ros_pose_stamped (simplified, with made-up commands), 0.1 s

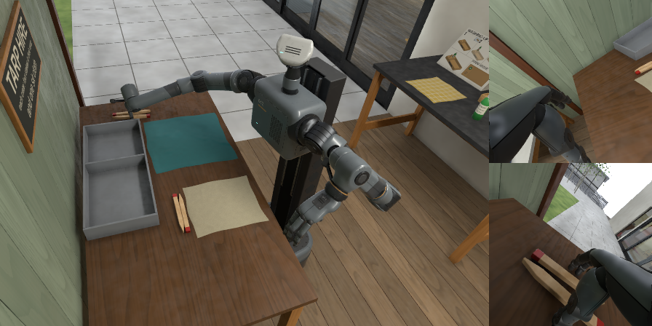R 505 -720 20, -1 0 -100, -26 -97 0, 83, tips 17 -3 124, 28 96 125, 6 96 125, -17 96 121. L 340 481 336, 0 0 -100, -100 0 0, 96, tips 17 13 122, 29 -106 123, 6 -107 125, -18 -107 121. Base. Camera 844 854 1129, -42 -59 -69, -85 53 7
right_pose: {position: {x: 0.5048, y: -0.7198, z: 0.0204}, orientation: {x: -0.991, y: 0.131, z: 0.003, w: 0.001}}
right_gripper: {position: 0.0827}
right_thumb: {thumb_x: 0.0165, thumb_y: -0.0034, thumb_z: 0.1236}
right_index: {index_x: 0.0281, index_y: 0.0958, index_z: 0.1247}
right_middle: {middle_x: 0.0056, middle_y: 0.0959, middle_z: 0.1249}
right_ring: {ring_x: -0.0170, ring_y: 0.0962, ring_z: 0.1210}
left_pose: {position: {x: 0.3404, y: 0.4812, z: 0.3364}, orientation: {x: 0.707, y: -0.707, z: 0.000, w: 0.000}}
left_gripper: {position: 0.0960}
left_thumb: {thumb_x: 0.0169, thumb_y: 0.0127, thumb_z: 0.1219}
left_index: {index_x: 0.0291, index_y: -0.1060, index_z: 0.1235}
left_middle: {middle_x: 0.0056, middle_y: -0.1070, middle_z: 0.1246}
left_ring: {ring_x: -0.0180, ring_y: -0.1070, ring_z: 0.1210}
base: {forward: 0.0000, left: 0.0000, turn_left: 0.000}

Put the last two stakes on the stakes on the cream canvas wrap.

right_pose: {position: {x: 0.5046, y: -0.7198, z: 0.0175}, orientation: {x: -0.991, y: 0.131, z: 0.003, w: 0.001}}
right_gripper: {position: 0.0829}
right_thumb: {thumb_x: 0.0167, thumb_y: -0.0033, thumb_z: 0.1237}
right_index: {index_x: 0.0277, index_y: 0.0960, index_z: 0.1247}
right_middle: {middle_x: 0.0056, middle_y: 0.0961, middle_z: 0.1249}
right_ring: {ring_x: -0.0169, ring_y: 0.0962, ring_z: 0.1209}
left_pose: {position: {x: 0.3404, y: 0.4816, z: 0.3362}, orientation: {x: 0.707, y: -0.707, z: 0.000, w: 0.000}}
